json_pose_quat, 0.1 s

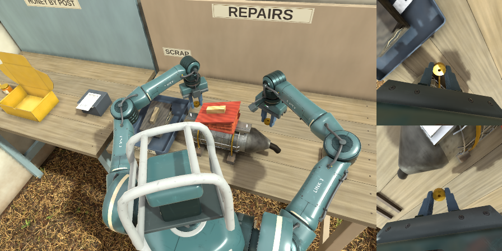R 542 -137 104, 1 1 -100, 47 88 1, 28. L 570 175 108, 0 -1 -100, 60 -80 1, 28. Base. Camera -171 -165 921, 57 31 -76, 33 -93 -13
{"right": {"position": [0.542, -0.137, 0.104], "rotation": [0.003, 0.241, 0.970, 0.004], "gripper": 0.028}, "left": {"position": [0.570, 0.175, 0.108], "rotation": [0.006, 0.949, 0.316, -0.003], "gripper": 0.028}, "base": [0.000, 0.000, 0.000]}

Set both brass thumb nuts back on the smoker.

{"right": {"position": [0.518, -0.128, 0.139], "rotation": [0.002, 0.113, 0.994, 0.004], "gripper": 0.020}, "left": {"position": [0.551, 0.172, 0.141], "rotation": [0.006, 0.892, 0.453, -0.002], "gripper": 0.020}}
